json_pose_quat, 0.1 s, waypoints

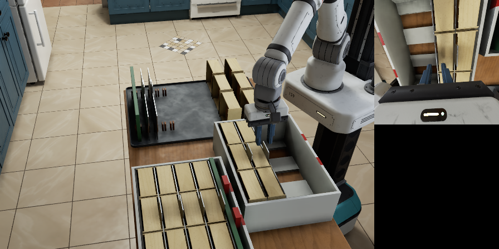R 572 231 148, -5 3 -100, 92 -38 -6, 23. Base. Camera 1212 848 876, -41 -67 -62, -85 53 0
{"arm": {"position": [0.572, 0.231, 0.148], "rotation": [0.027, -0.829, -0.558, 0.012], "gripper": 0.023}, "base": [0.000, 0.000, 0.000]}

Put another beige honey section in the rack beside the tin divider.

{"arm": {"position": [0.550, 0.156, 0.149], "rotation": [0.026, -0.829, -0.558, 0.010], "gripper": 0.056}, "base": [-0.001, 0.000, 0.000]}
